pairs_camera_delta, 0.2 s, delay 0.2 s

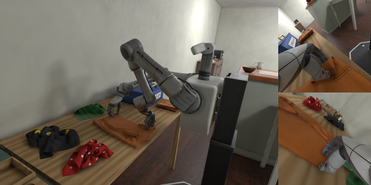R -192 175 1465, -9 95 29, -64 17 -75, 36, tips 14 25 134, 25 77 136, 6 77 135, -11 78 131. L 70 242 1316, -8 95 31, -64 19 -75, 38, tips 14 -24 134, 25 -78 135, 6 -78 136, -12 -79 131. Base. Camera 1426, 7 -95 -31

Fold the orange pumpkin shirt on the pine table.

R: position x=-3 y=+3 z=-1 rotation rx=-0.1 ry=+0.0 rz=+0.0 grip=-10 thumb thumb_x=+1 thumb_y=+4 thumb_z=+0 index index_x=+0 index_y=-7 index_z=+0 middle middle_x=+0 middle_y=-6 middle_z=+0 ring ring_x=+0 ring_y=-6 ring_z=+0 | L: position x=-3 y=+3 z=-2 rotation rx=+0.1 ry=+0.1 rz=-0.3 grip=-12 thumb thumb_x=+1 thumb_y=-6 thumb_z=+0 index index_x=+0 index_y=+6 index_z=+0 middle middle_x=+0 middle_y=+8 middle_z=+0 ring ring_x=+0 ring_y=+4 ring_z=+0
